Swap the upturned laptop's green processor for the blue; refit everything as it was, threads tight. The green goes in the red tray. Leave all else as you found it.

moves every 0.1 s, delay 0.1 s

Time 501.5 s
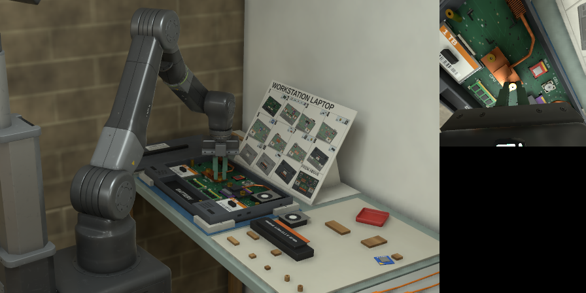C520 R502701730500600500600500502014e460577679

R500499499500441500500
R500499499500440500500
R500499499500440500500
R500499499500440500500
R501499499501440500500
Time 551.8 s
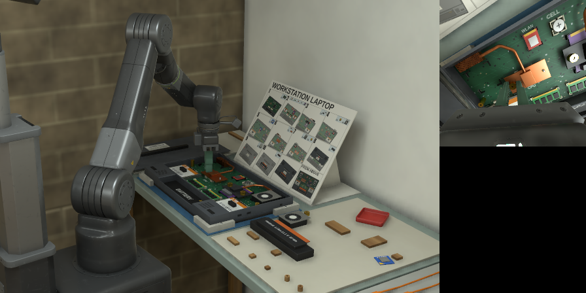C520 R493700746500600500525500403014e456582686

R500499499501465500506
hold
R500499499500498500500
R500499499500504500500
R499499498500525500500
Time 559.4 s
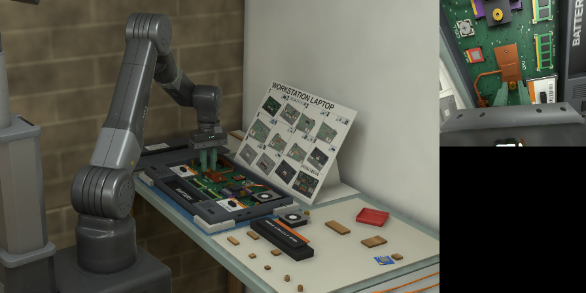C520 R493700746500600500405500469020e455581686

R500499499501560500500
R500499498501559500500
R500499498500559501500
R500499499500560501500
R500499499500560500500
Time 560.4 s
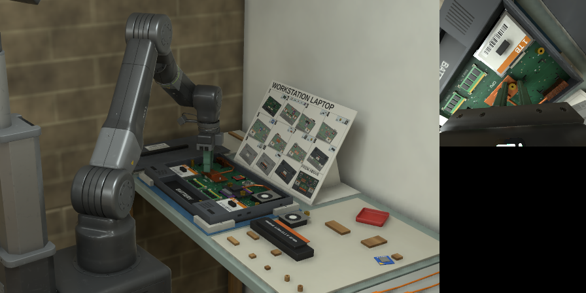C520 R493700746500600500534500594020e455581686

R500499499500560500500
R500499499501560500500
R500499499501556500480
R500499498500535500500
R500499499500513500500
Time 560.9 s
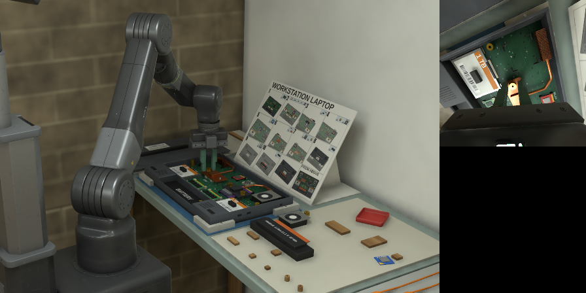C520 R493700746500600500599500517020e455581686

hold
hold
hold
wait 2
R500499499500475500500
R500499499500450500500
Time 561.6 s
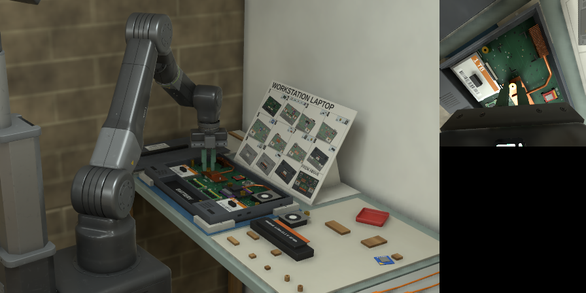C520 R493700746500600500599500516014e455581686

R500499499500441500500
R500499499500440500500
R500499499500440500500
R500499499500440500500
R500499499500440500500
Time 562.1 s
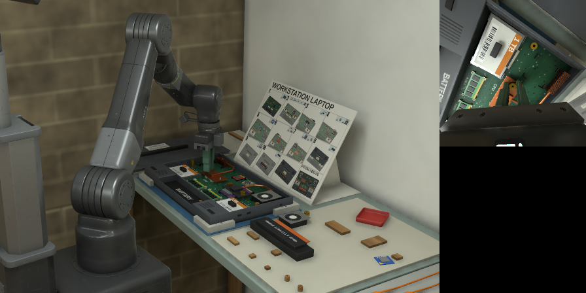C520 R493700746500600500530500595014e455581686

R500499499501440500500
R500499499500440500500
R500498499500440500500
R500498499500440500500
R500498499500440500500
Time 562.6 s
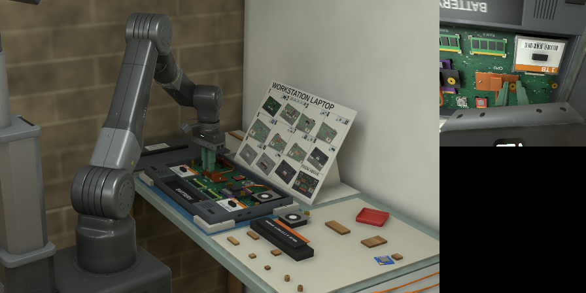C520 R493700746500600500427500568014e455581686

R500497499501440500500
R500497499501440500500
R500496499500440500500
R500496499500440500500
R500496499501440500500
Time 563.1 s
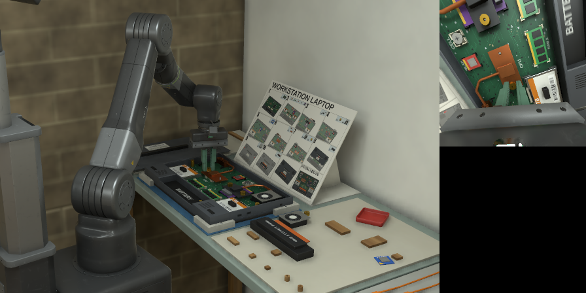C520 R493700746500600499407500464014e455581686

R500496499501440500500
R500496499501440500500
R499498499500440500500
R499500499500440500500
R500500498500440500500
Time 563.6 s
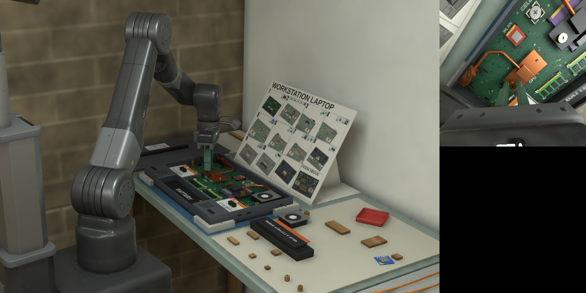C520 R493699746500600500481500402014e455581686

R500500498500440500500
R500499499500445500500
R500499499501465500500
R500499498501487500500
hold
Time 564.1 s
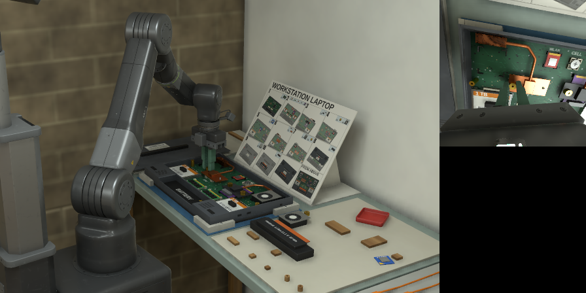C520 R493699746500600500571500429014e455581686

hold
R501488498500502500500
R504478494500506500500
R513477482500518500500
R523483471500532500500
R530489464500540500500
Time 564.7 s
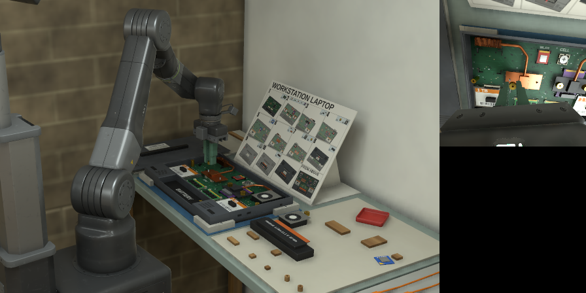C520 R496693743500600500562500421014e456577681

R532494461499543500500
R532497460499544500500
R532498460500545500500
R532499460500545500500
R532500461499544500500
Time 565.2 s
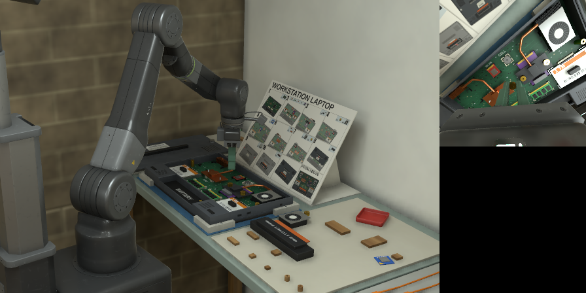C520 R513690723499600500486500401014e463573670

R532499461499544499500
R532499460500544499500
R531499460500544500500
R532500461500545500500
R532500461499545500500
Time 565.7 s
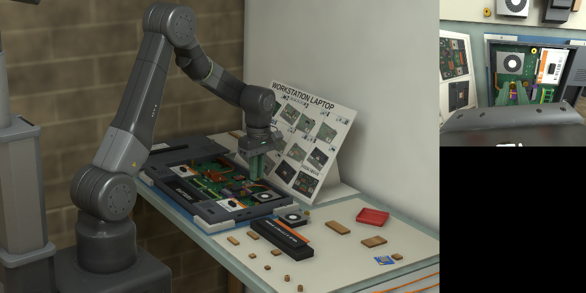C520 R530690701500600501417500444014e471571661

R532499461499544500500
R531499461500544500500
R531500461500544500500
R532500461499545500500
R532500462499545500500
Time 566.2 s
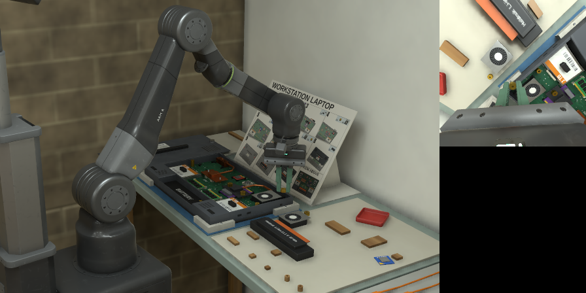C520 R547690680499600501403499524014e481573653

R531504461500544499500
R530510462500543499500
R526520468499537500500
R520527476499528500500
R511526487500516499500
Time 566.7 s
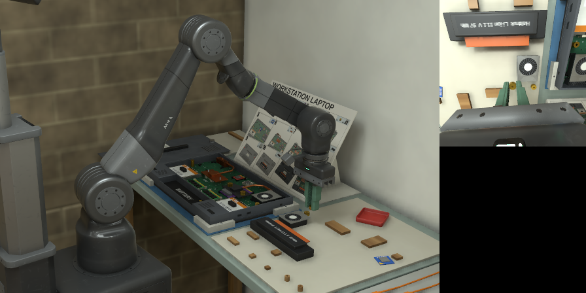C520 R564695661499600500449499586014e493578647

R503520494500506499500
R499514499
R498509500
R499505500
R499503500
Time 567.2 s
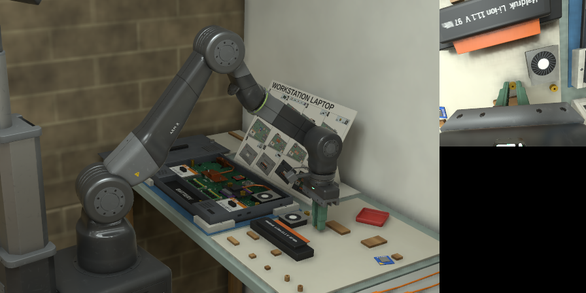C520 R567705657500600500462500593014e500583647

hold
hold
R499501500500500500514
hold
hold
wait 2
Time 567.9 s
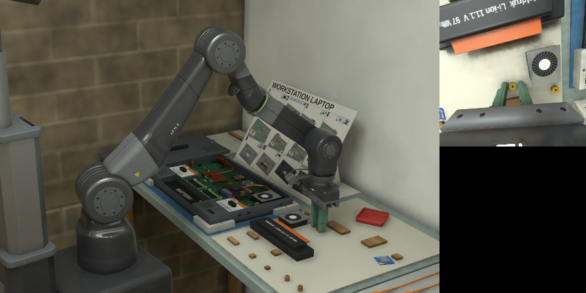C520 R567706657500600500462500593028e500584647

hold
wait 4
R498499501
hold
hold
hold
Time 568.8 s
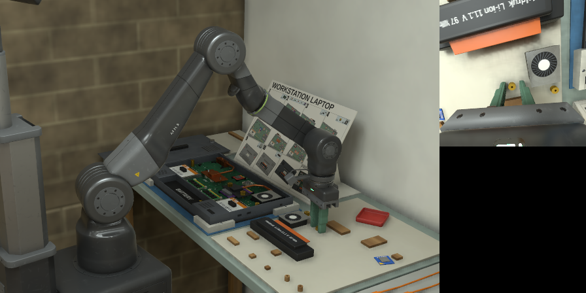C520 R567706657500600500462500593028e500584647

R498487500
R497474502500500500507
R490465510
R482465520500499500500
R472473531500498500500
R466484538500498500500
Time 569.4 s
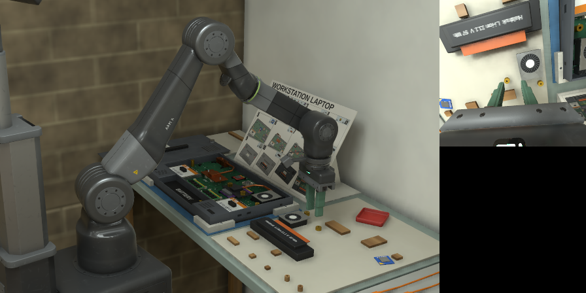C520 R563694662500600500462500592035e492577647

R463492542500498500500
R462496543500498500500
R462499542500498501500
R462499542501498501500
R462500542501498500500
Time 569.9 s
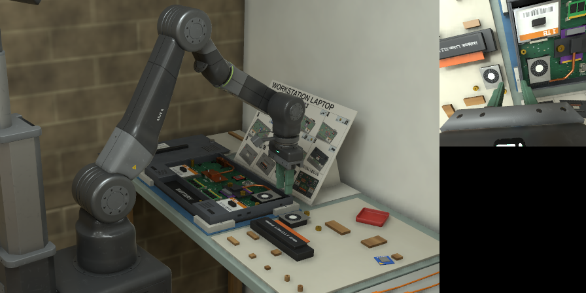C520 R544689684500600499458501591035e478572655

R462499542501497500500
R462499542
R463499542500498500500
R463500542500498500500
R462500542501498501500
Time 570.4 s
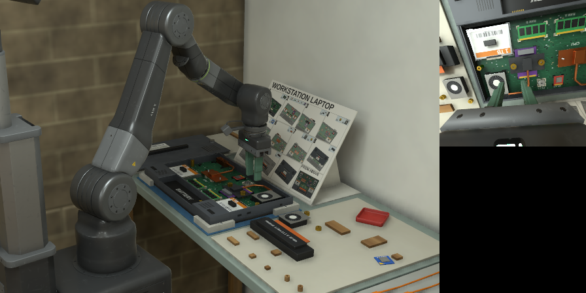C520 R524689707500600500454501589035e468571663

R462499542501498501500
R463499541500497500500
R466501537
R471502533501498500500
R479503523
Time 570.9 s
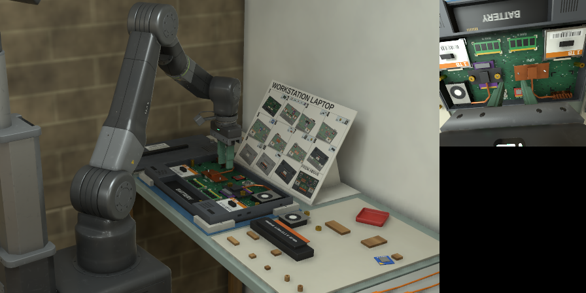C520 R505689730500600499451501587035e459573673

R486504515
R492504508
R495504504
hold
R499500499
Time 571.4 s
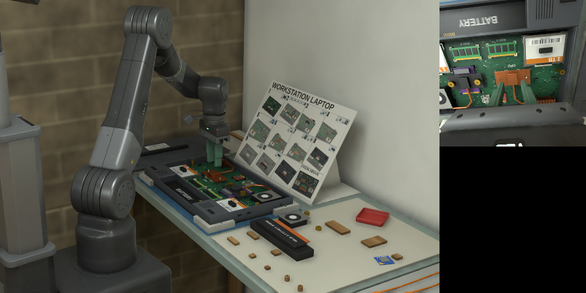C520 R497692738500600500450500586035e456576678

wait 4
R501499498
hold
hold
hold
R500506498
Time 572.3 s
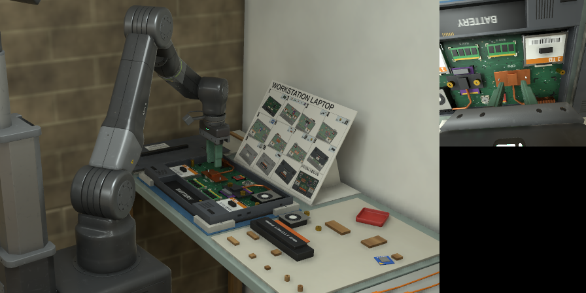C520 R498692738500600500450500586035e456576678

R500513499
R500516499
R499513499
R499510498
R499507498
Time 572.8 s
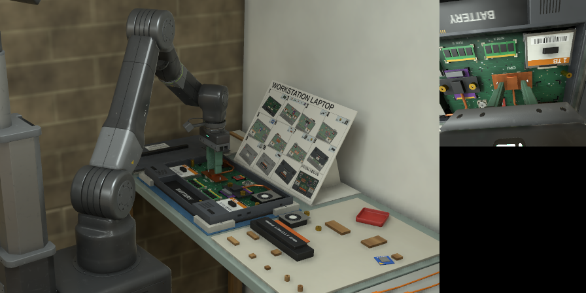C520 R498698738500600500450500586035e457578681

R500504499
R500502499
hold
hold
R500499499500499500465
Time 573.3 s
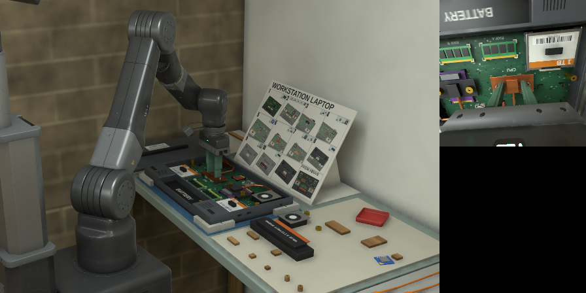C520 R498701738500600500450500586035e458579682

hold
hold
hold
hold
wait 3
R500488499
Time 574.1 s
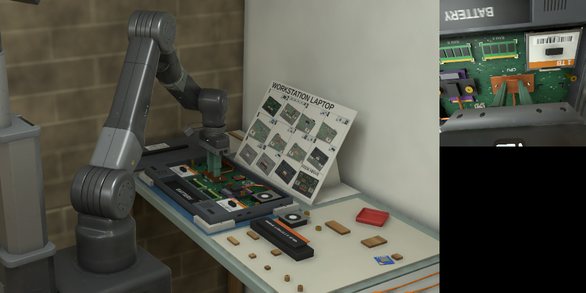C520 R498701738500600500449500586023e458579682

R501476497500501500500
R507469488500502500500
R515471478500502500500
R523479467501503500500
R529489459500505500500
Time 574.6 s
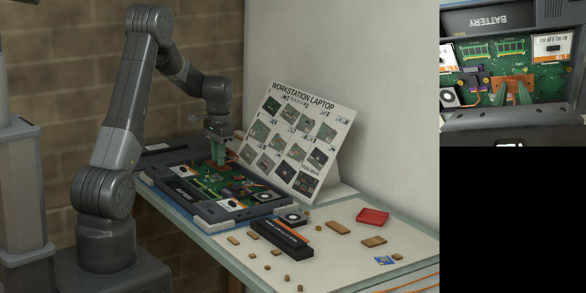C520 R502689732500600500451500587023e457574675

R532495455500506500500
R532498454500505500500
R531499454500505500500
R531499455500505499500
R531499455500505499500
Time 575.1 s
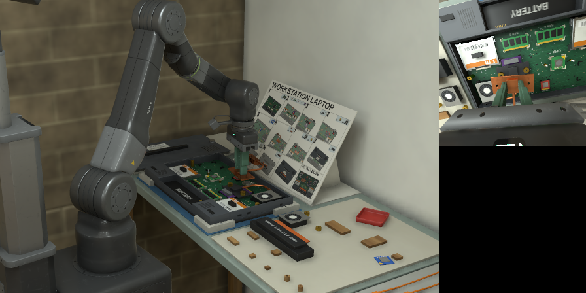C520 R519687708499600500460499592023e464570663

R531499455500505500500
R532499455500506500500
R532499455499506499500
R531499455499505499500
R531499455500505500500
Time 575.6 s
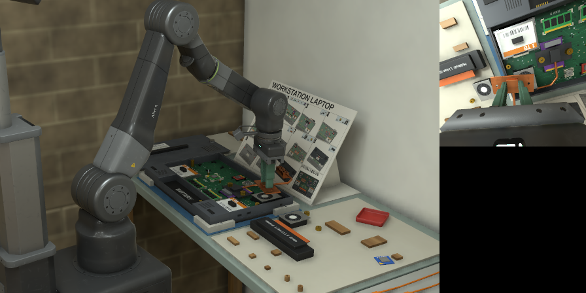C520 R536687684500600500470500595023e472569653

R531499455500505500500
R531499455500505499500
R531499456500505499500
R531499456500505499500
R531499456499505500500
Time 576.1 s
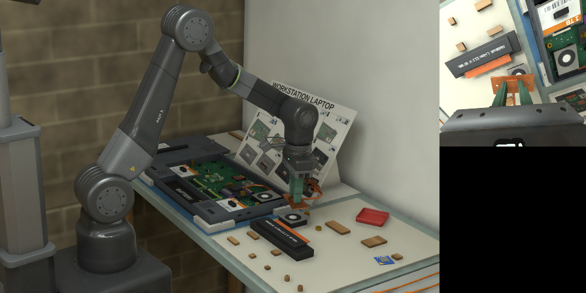C520 R553687660499600501479499598023e482570644

R532499456499506500500
R535499460500506499500
R539499465500506499500
R544499475500505499500
R549500486500506499500
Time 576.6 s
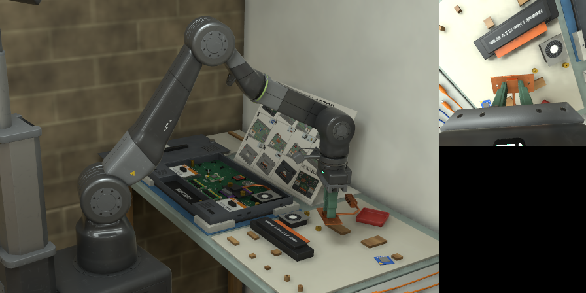C520 R573687638499600500489500599023e494576636

R551503497500506499500
R549508505500505500500
R539519508500504499500
R526528506
R513527503500501499500
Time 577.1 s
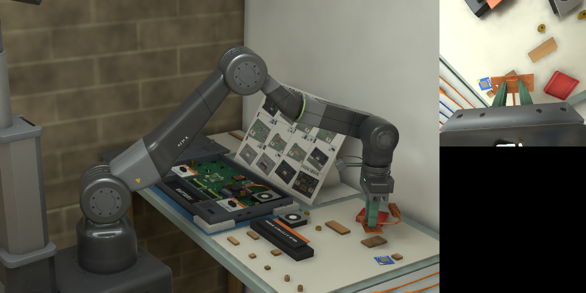C520 R598694638499600500499500600023e513593637

R504521501
R499514501
R498510501
R499505501
R499502500
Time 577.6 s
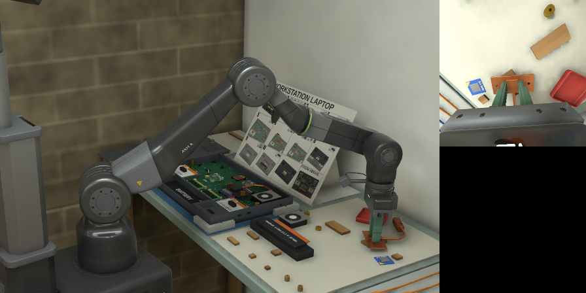C520 R600703639500600500499500600023e519600638

R499502500
hold
hold
R499502501500500500515
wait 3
R498500500
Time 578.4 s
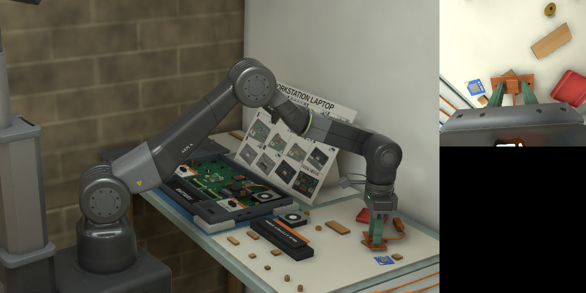C520 R600704639500600500499500600037e519601638

hold
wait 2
R498488500
R497476502
R489468509500503500500
R478470519500506500509
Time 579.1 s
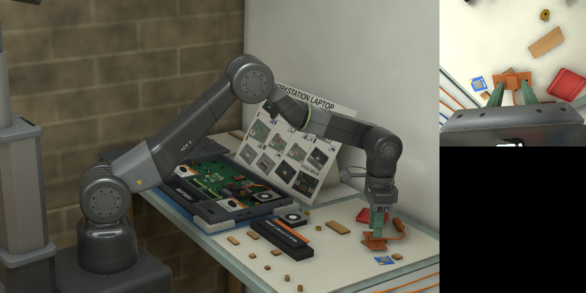C520 R600699639500600500499500600038e517599638

R468478529500509500500
R462488536500511500500
R459495539500512500500
R458498539500512500500
R458499538500511501500
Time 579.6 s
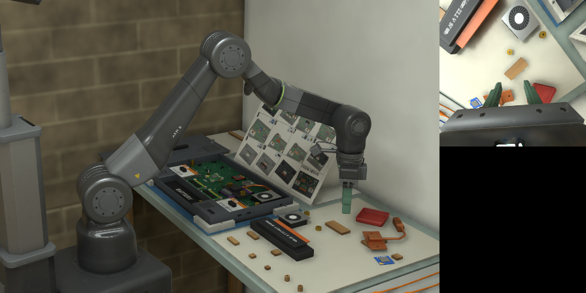C520 R582690657500600500519500598047e503586644

R458499538500511501500
R458499539501512500500
R458499539501512500500
R458499539500512500500
R459499539500512500500
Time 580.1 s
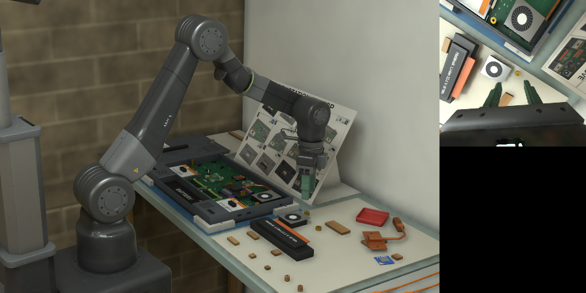C520 R560690678500600500540500592047e490578653

R459499539500512500500
R459499538501512501500
R458499538501511501500
R458499538500511500500
R458500539500512500500
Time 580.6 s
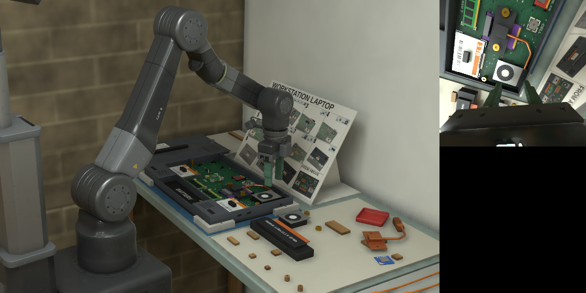C520 R540690697500600500557500582047e477574661

R459500538501512500500
R459499538501512500500
R459499538501512501500
R459499538500512501500
R460500538500512500500
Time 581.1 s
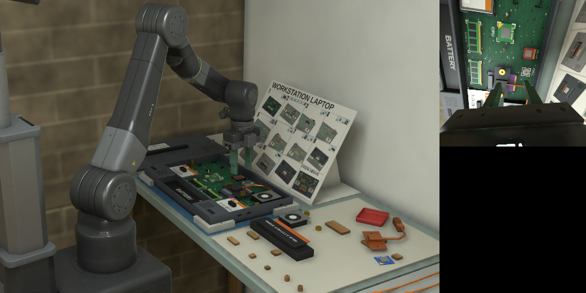C520 R516690720500600500576500565047e465573669

R463502534501510500500
R468505529501509500500
R477506521500507501500
R485506513500504501500
R492506506501502500500
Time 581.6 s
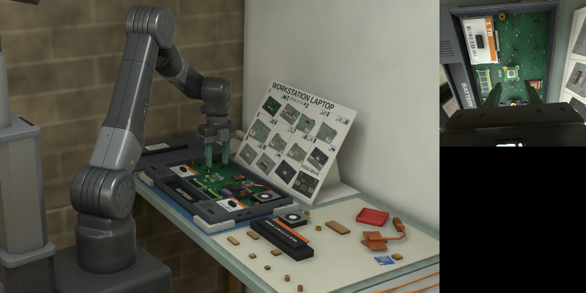C520 R499692737500600499585501552047e457575677

R496505502501501500500
R498503500
hold
hold
hold
R500506499
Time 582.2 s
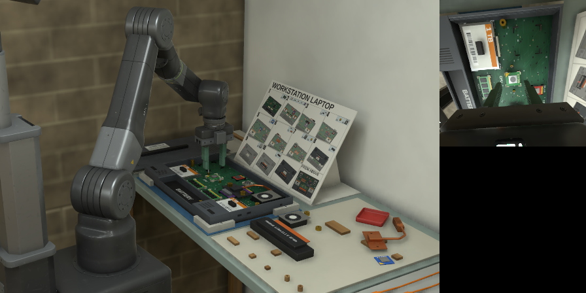C520 R498694738500600500586500551047e457577679

R501513499
R501516499500501500500
R500515499
R499511498
R499507498
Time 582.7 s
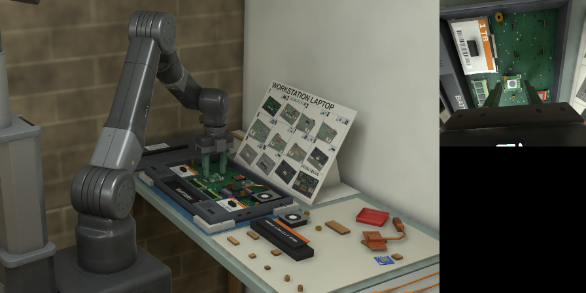C520 R498701738500600500587500550047e458579683

R500504499
R500502499
hold
R500499499500500500485
R500499499
hold
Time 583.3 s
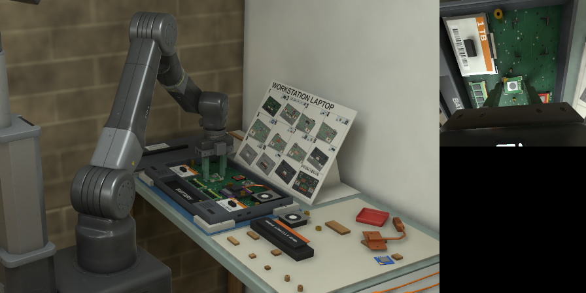C520 R498703738500600500587500550047e458580684

hold
hold
hold
R500488499
R501476497
R510470488
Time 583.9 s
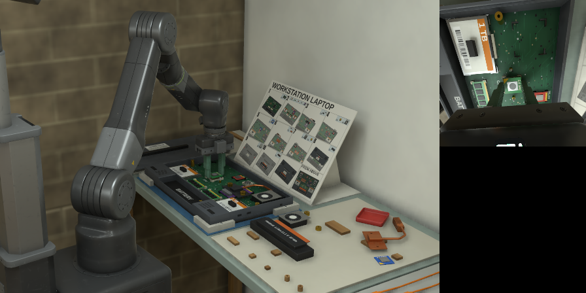C520 R498700738500600500587500550036e458580683

R521472478500501500500
R530481469500502500500
R535489463500503500500
R538495460500503500500
R539498460500503500500
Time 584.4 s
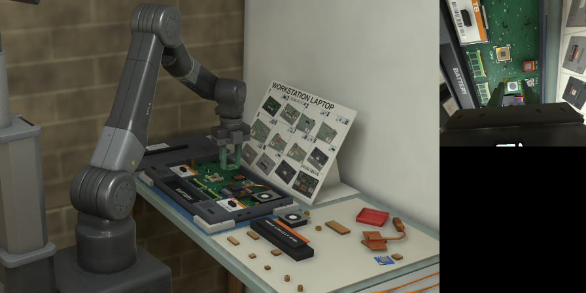C520 R512690724499600500588500547036e462573672

R538499461
R538499461500502499500
R538499460499503499500
R538499460499503499500
R538500461500503500500
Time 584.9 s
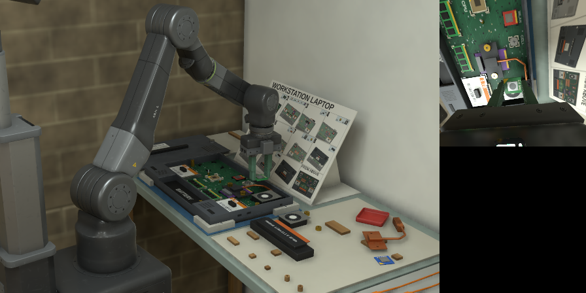C520 R533690703500600500590500543036e472573663

R538500461500503500500
R538500461
R538499461500502499500
R538499461500503499500
R538499462499503500500
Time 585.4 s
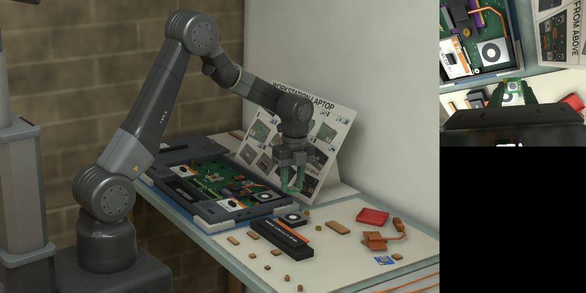C520 R554690682500600501592500539036e483575655

R541500466499503500500
R545500472500503499500
R548500481500503499500
R551499491500503500500
R553499502500503500500
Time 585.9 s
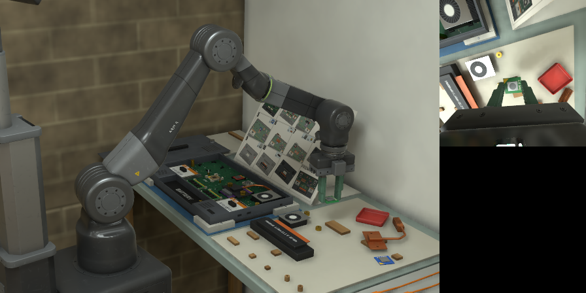C520 R578690667499600500594500533036e498583650

R551500508500502499500
R545502511500502499500
R538504510500502499500
R527506507
R517507505500501499500
